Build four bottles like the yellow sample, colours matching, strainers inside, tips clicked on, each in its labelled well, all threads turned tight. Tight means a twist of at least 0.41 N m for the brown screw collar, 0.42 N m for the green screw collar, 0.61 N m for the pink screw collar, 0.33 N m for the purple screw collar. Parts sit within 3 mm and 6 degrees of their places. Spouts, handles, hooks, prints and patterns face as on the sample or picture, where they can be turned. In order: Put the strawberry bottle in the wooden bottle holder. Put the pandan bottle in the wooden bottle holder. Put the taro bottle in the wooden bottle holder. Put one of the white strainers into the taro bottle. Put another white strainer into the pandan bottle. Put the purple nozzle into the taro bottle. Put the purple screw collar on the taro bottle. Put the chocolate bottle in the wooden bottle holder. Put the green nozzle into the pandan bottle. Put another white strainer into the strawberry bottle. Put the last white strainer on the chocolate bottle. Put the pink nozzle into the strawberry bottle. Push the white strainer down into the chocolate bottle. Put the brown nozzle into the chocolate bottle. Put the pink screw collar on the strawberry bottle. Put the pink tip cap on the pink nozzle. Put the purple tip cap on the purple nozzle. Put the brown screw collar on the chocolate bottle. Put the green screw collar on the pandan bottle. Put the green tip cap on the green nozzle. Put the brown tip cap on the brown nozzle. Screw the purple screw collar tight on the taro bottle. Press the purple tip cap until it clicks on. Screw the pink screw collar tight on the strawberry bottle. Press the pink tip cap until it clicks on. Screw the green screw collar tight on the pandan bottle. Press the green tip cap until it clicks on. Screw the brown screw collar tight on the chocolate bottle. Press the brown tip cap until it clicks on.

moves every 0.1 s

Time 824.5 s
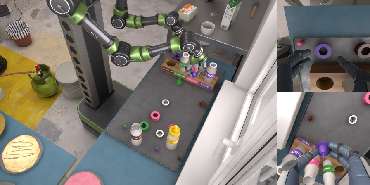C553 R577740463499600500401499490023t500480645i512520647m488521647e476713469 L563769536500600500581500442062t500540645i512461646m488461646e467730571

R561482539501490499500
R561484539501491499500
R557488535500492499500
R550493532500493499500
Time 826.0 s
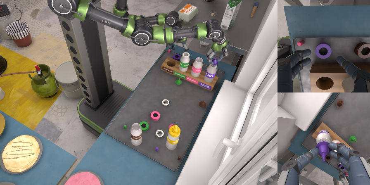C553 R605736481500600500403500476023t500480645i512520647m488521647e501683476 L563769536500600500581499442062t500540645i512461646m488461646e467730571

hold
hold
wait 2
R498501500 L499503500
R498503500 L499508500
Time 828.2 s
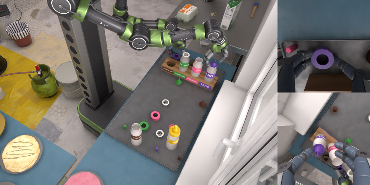C553 R602731474500600500403500477052t500465645i512534647m488534646e498689472 L563781536499600500581501441044t500529644i512469646m488469646e466730571

R465493439500505500500 L499497499500501499500t500484496
R462499436500505500500 L499494499t500485496i500514497m500514497
R459503435500505501500 L500487498t500485496
R458504436500504501500 L502479496500501500500i500513497m500513497
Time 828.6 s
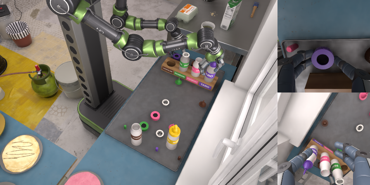C553 R590729452501600500402501483052t500465645i512534647m488534646e490698464 L563780536500600500580500440044t500529644i512469646m488469646e466730571

R456504437500505501500 L506467491500503500500t500486497
R454504438500505500500 L510458486500505500500
R452504440500505500500 L515448479500508500500m500512498
R450504442500505500500 L520443473500510500500
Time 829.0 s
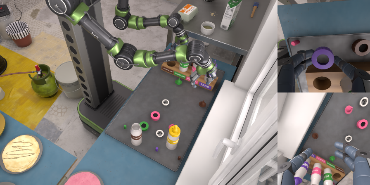C553 R576731432501600500401501488052t500465645i512534647m488534646e481706455 L566768532500600500577500437044t500530645i512469646m488469646e472731569

R447504445500505501500 L524441467500511500500
R445504447500505501500 L527441463500513500500
R443504450500505501500 L530445460500514501500t500486497i500512498
R440504452500505500500 L532449457500515501500t500487497i500511498
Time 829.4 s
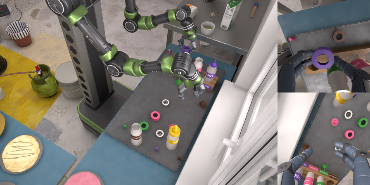C553 R559732415500600501400500494052t500465645i512534647m488534646e471712449 L574750521500600500568500427044t500530645i512469646m488469646e490732563

R438503455500505500500 L535455453500516500500
R436503458499505500500 L537459450499518500500m500511498
R435504461500505501500 L539463448499519500500
R433504463500505501500 L540465447499519500500
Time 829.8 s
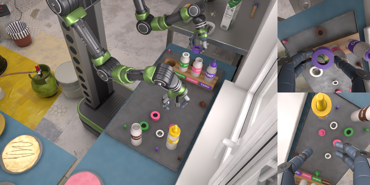C553 R539733401501600500400501499052t500465645i512534647m488534646e459718446 L586736505499600501553501415044t500530645i512469646m488469646e512727552

R432504465500505501500 L540470447499519500500
R431504467500505500500 L539475448500518500500
R431505469500504500500 L535483453499516500500
R433507471500504500500 L529489460499514499500
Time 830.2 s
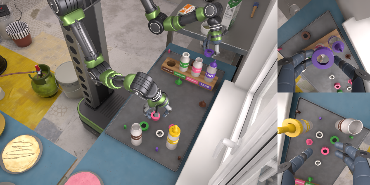C553 R517735389501600501400501505052t500465645i512534647m488534646e448722445 L599728488499600501535501406044t500530645i512469646m488469646e529716540

R439510475500504501500 L521496472499510499500
R448511479 L514499482499507499500
R461510485499503501500 L507501491
R474508491
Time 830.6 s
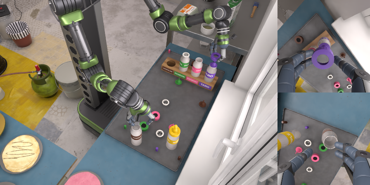C553 R501738382501600501400500508052t500465645i512534647m488534646e439725446 L605727480499600500526501403044t500530645i512469646m488469646e535711536

R486505496
hold
hold
hold
hold
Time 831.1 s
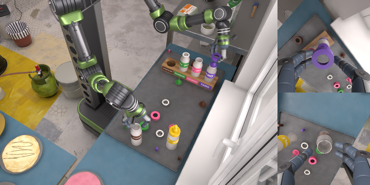C553 R496740381500600500400500509052t500465645i512534647m488534646e437725447 L605727480500600500525500403044t500530645i512469646m488469646e535711536

hold
R500499501
L500499502
R501499501
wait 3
R498503502 L499502501501501501500
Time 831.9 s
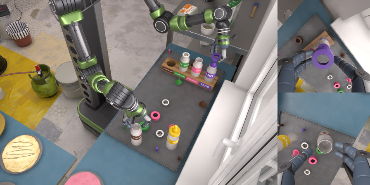C553 R496740381500600500400500509052t500465645i512534647m488534646e438725446 L606727480500600500525500403044t500530645i512469646m488469646e535711536

R497508502 L499504501501501502500
R497515503501501500500 L499509500
R498519502 L499513500500500502500
R499519502 L499521501
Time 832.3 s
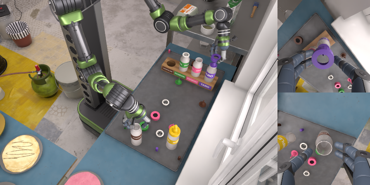C553 R496744381500600501401500510052t500465645i512534647m488534646e436726448 L605730480498600501524501403044t500530645i512469646m488469646e535711536

R499515501t500504500i500496500m500496500 L499527501
R499509501t500508500i500493500m500493500 L499529501t500488498
Rt500506499i500495499m500495499 L499528501
Rt500502500i500497500m500498500 L499521501
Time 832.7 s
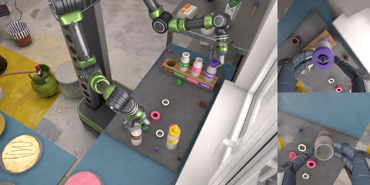C553 R496748381500600501401500510042t500470645i512529646m488529646e436727450 L605739480497600501525502403044t500530645i512469646m488469646e533713537

Rt500505500i500495500m500495500 L499515501t500491498i500508498m500508498
R499499501500501500500m500496501 L499508501500500500500t500497499i500503499m500503499
Lt500501500i500499500m500499500
Rt500505499i500496499m500497499 Lt500502500i500498500m500498500
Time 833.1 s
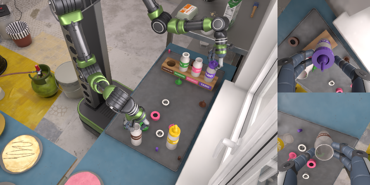C553 R495748381500600501401500511036t500473646i512526647m488526647e436727450 L605742480497600501525502403046t500531645i512469646m488469646e532714538

Rt500513496i500490497m500490497 L500500501t500503500i500496500m500496500
Rt500519493i500486495m500486495 L500497501t500504500i500495500m500495500
Rt500516494i500487496m500488496 L500492501t500505500i500495500
R500496501t500516495i500486497m500487497 L501481504500501500500i500497500
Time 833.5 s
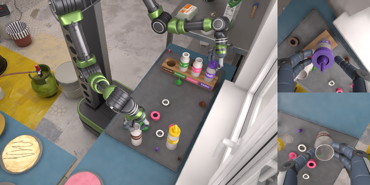C553 R496748381500600501401500511033t500476644i512525646m488525646e435727450 L605742480497600501525502403054t500535645i512464646m488464646e532714538

R500493501t500515495 L503472510
R501485504m500486496 L510465522500503500500
R503479509499499500500i500486496 L516464535500504500500
R508474521499496500500t500514496m500487496 L524468549500506500500
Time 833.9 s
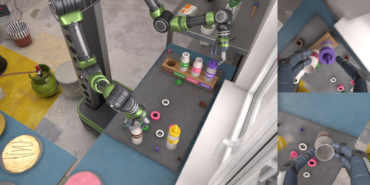C553 R496745382500600501401500511033t500476644i512525647m488525646e436726449 L608732485497600501522502402057t500537645i512463646m488463646e536711539

R513472534500494500500i500487496 L528475559500507500500
R519476549500491500500t500513496m500488496 L532480565500507500500
R523481560500489500500i500488497m500489497 L532484567500508500500
R526487566500487500500 L531485565500507500500
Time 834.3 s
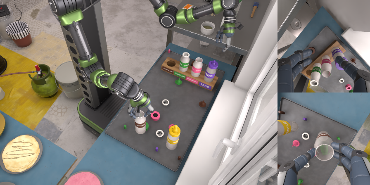C553 R501737395500600500400500503033t500475645i512525646m488525646e438727452 L618725504497600501515502401057t500537645i512463646m488463646e543708546

R527491569501487500500 L528487560500507500500
R528494570501487500500 L522489547501505500500
R528495570501486499500 L515492533501504500500
R528496570501486499500 L508494519
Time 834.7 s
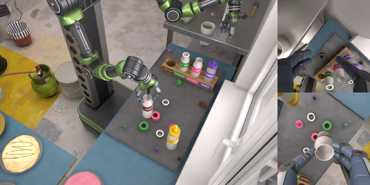C553 R510734414499600500401499490033t500475645i512525647m488525646e439728460 L626722520497600501508502400057t500537645i512463646m488463646e550703553

R527496570501486499500 L503497509
R527495570501487500500
R527495570501487500500
R528495570501487500500
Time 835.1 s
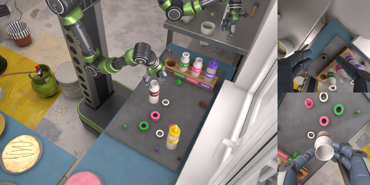C553 R520733440500600500404500473033t500475645i512525647m488525646e441729465 L627721523497600502507502400057t500537645i512463646m488463646e551703554

R528495570500486499500
R528496571500486499500
R527496570501486499500t500512497
R527496570501486500500
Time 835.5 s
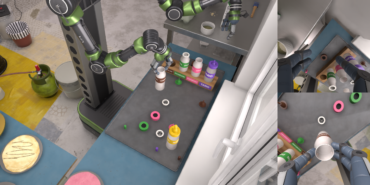C553 R530732462500600500409500458033t500475645i512525647m488525646e446728470 L627721523497600502507502400057t500537645i512463646m488463646e551703554

R527495570501487500500
R528495570501487500500
R528495570501487499500i500489497m500490497
R527496570501486499500
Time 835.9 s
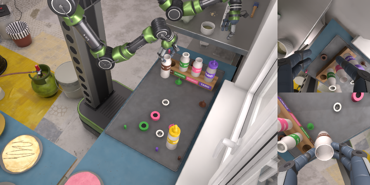C553 R538731482499600500415499447033t500475645i512525646m488525646e454725476 L627721523497600502507502400057t500537645i512463646m488463646e551703554

R526497569501487499500t500512497i500490497
R524501564500488499500
R522504556500489499500
R516506542500492499500
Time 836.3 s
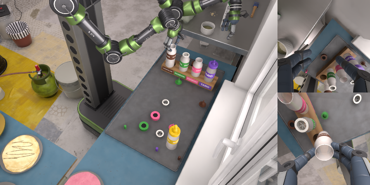C553 R548731506500600500425500434033t500475645i512525646m488525646e462721483 L627721523497600502507502400057t500537645i512463646m488463646e551703554

R510506528501494500500
R504504515
R501502506
hold
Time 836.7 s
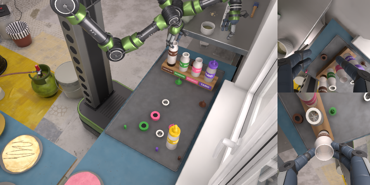C553 R551733513499600500428500430033t500475645i512525646m488525646e465720486 L627721523497600502507502400057t500537645i512463646m488463646e551703554

hold
hold
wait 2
R498499498t500512497m500491498 L498498499
hold
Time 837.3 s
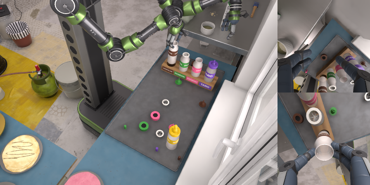C553 R551733513500600500428500430033t500475645i512525646m488525646e465720486 L627721523497600502507502400057t500537645i512463646m488463646e551703554

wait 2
Rt500511497
R498499500m500491498
hold
R498500500
R498502500
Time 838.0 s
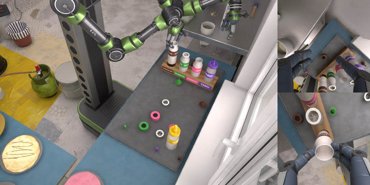C553 R551733513500600500428500430033t500475645i512525646m488525646e464720486 L627721523497600502507502400057t500537645i512463646m488463646e551703553

R498506500 L498499499
R498510499
R498515499
R498519499
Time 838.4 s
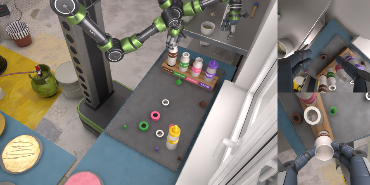C553 R551736513500600500428500430033t500475645i512525646m488525646e463720485 L627721523497600502507502400057t500537645i512463646m488463646e551703553

R498523500
R498524500
R498522500
R498516500
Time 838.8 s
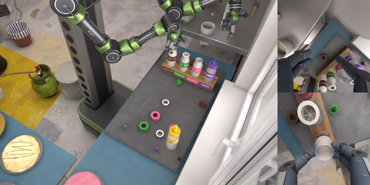C553 R550744513499600500428500430033t500475645i512525646m488525646e460722485 L627721523497600502507502400057t500537645i512463646m488463646e551703553

R499510500t500505499i500495499m500496499
Rt500499500i500499500m500499500
Rt500498500i500502500m500502500
Rt500498500i500503500m500503500
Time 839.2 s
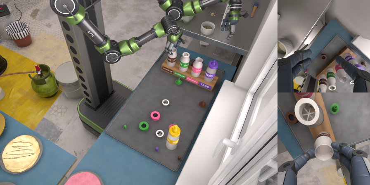C553 R551746513500600500428500430037t500472645i512526647m488526647e459722484 L627721523497600502507502400057t500537645i512463646m488463646e551703553

R498498499t500497500i500504500m500504500
R498495499t500493500i500507500m500508500
R499489499499500499500m500506500
R500481498498499498500
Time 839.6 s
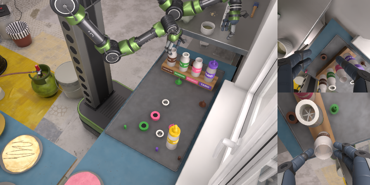C553 R550745513500600500428500430048t500467645i512531647m488532647e459722484 L627721523497600502507502400057t500537645i512463646m488463646e551703553

R503476495496496497500
R507474491493493495500
R510477486490489493500
R513483482487486491500
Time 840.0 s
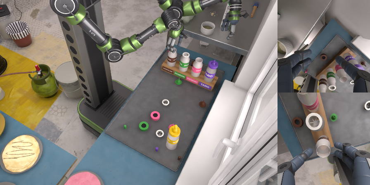C553 R553737510506600492434498425051t500465645i512533647m488533647e462721485 L627721523497600502507502400057t500537645i512463646m488463646e551703553

R516488480485484490500t500501500i500499500m500499500
R517492480484483489500t500507499i500495499m500495499
R517493480484482489500t500503500i500497500m500497500
R517494481484482489500t500506499i500495499m500495499
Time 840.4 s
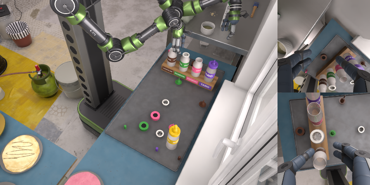C553 R559734503520595478449491414044t500469645i512530646m488530646e464720485 L627721523497600502507502400057t500537645i512463646m488463646e551703553

R517493482484482490500t500513497i500489498m500489498
R518492483483482490500t500503500i500498500m500498500
R518491484483482491500t500497501i500501501m500501501
R517490486483482491500t500493502
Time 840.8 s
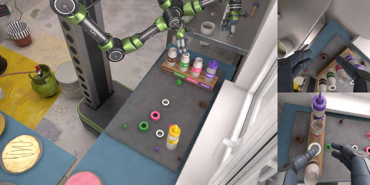C553 R566732497536587467466479409037t500473645i512527646m488527646e465720485 L627721523497600502507502400057t500537645i512463646m488463646e551703553

R517489487483482491500m500503501
R517489488483482491500
R517488489483481492500
R516488491483481492500
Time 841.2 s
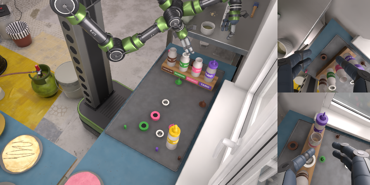C553 R571728494549578460480466408041t500470645i512528647m488528647e465719485 L627721523497600502507502400057t500537645i512463646m488463646e551703553

R516488492483481493500
R515488493483481493500
R515488494483482493500
R514487496483481493500
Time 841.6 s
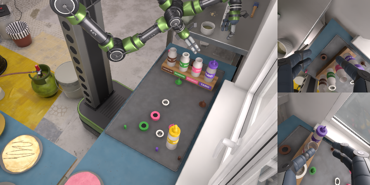C553 R578724491565564459497448415041t500470645i512528647m488528647e466719485 L627721523497600502507502400057t500537645i512463646m488463646e551703553

R513487497483481494500
R513487499483481494500
R512488500483481494500
R512489501483481495500
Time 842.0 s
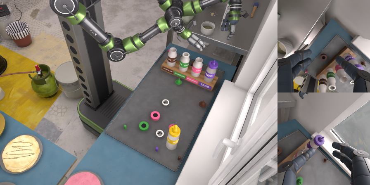C553 R583720491577552463510432427041t500470645i512528647m488528647e466719485 L627721523497600502507502400057t500537645i512463646m488463646e551703553

R510489502483481495500
R510489502483481496500
R509490503483481496500
R508491504482481496500
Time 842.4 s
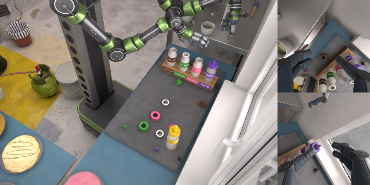C553 R587717492586542472521419445041t500470645i512528647m488528647e466719485 L627721523497600502507502400057t500537645i512463646m488463646e551703553

R507492505482481496500
R506492506482481496500
R505493506486484497500
R502496504491490498500
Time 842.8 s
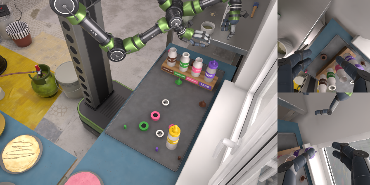C553 R589714494592534482526411464041t500470645i512528647m488528647e466719484 L627721523497600502507502400057t500537645i512463646m488463646e551703553

hold
R499499500
hold
R499499500500500500500
R499499500499499500500
R500498502494494500500
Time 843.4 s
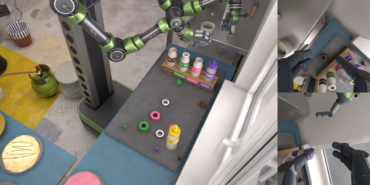C553 R590714494593533484527409468041t500470645i512528647m488528647e467719484 L627721523497600502507502400057t500537645i512463646m488463646e551703553

R501496505489488499500
R502496507485483498500
R502496508483481498500
R501497509483481499500
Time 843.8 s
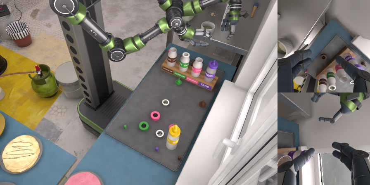C553 R591713496595531493529406482041t500470645i512528647m488528647e467719484 L627721523497600502507502400057t500537645i512463646m488463646e551703553

R500498509483481499500
R499499509483481499500
R499501509482481499500
R498502508482481500500
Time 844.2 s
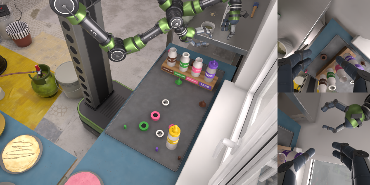C553 R591713500595530509529405510041t500470645i512528647m488528647e467718484 L627721523497600502507502400057t500537645i512463646m488463646e551703553

R497503508482480500500
R495503508483480501500
R494504508483480501500
R494505507483481501500
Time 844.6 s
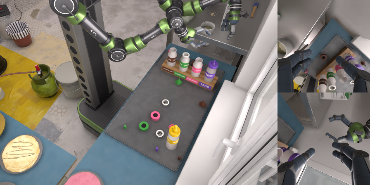C553 R591714502592533522525409532041t500470645i512528647m488528647e467718484 L627721523497600502507502400057t500537645i512463646m488463646e551703553

R493506507482481501500
R492506506482481501500
R491507505482481502500
R490508504483481502500
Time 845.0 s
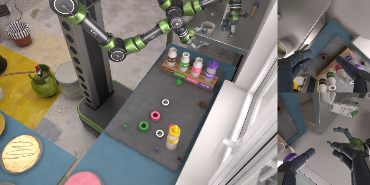C553 R588717505584541535516419556041t500470645i512528647m488528647e467718484 L627721523497600502507502400057t500537645i512463646m488463646e551703553

R490508502483481503500
R489509502483481503500
R489509501482481503500
R488510499482481503500
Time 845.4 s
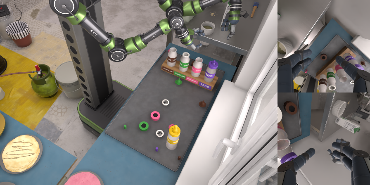C553 R585720506574551543505432573041t500470645i512528647m488528647e468718484 L627721523497600502507502400057t500537645i512463646m488463646e551703553

R487510498482480503500
R487511497483481504500
R486511496483481504500
R486511495483481505500
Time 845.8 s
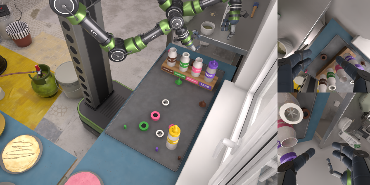C553 R582724506564561547492445583041t500470645i512528647m488528647e468718483 L627721523497600502507502400057t500537645i512463646m488463646e551703553

R486511493482481505500
R485511492482481505500
R485510490483481505500
R485510489483481506500
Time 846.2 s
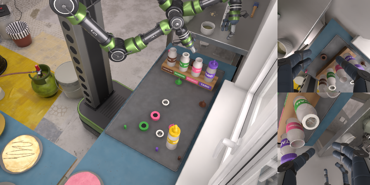C553 R577728504550574545476462589041t500470645i512528647m488528647e468718483 L627721523497600502507502400057t500537645i512463646m488463646e551703553

R485509488483481506500
R485509487483481506500
R485509485483482506500
R484508484483482507500
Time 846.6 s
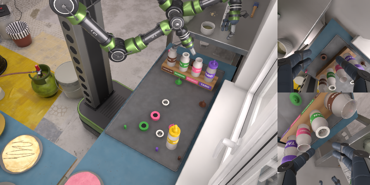C553 R572732499534586538457478587041t500470645i512528647m488528647e468718483 L627721523497600502507502400057t500537645i512463646m488463646e551703553

R484508483483482507500
R485508482483482507500
R486510481482482507500
R486513481482481508500
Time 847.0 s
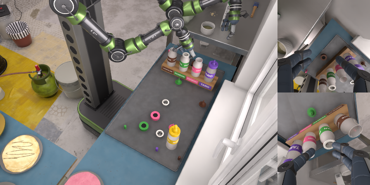C553 R567735493520594527441490580041t500470645i512528647m488528647e468718483 L627721523497600502507502400057t500537645i512463646m488463646e551703553

R486518480483481508500
R486525479483482508500
R487533479484483508500
R489543481486485507500
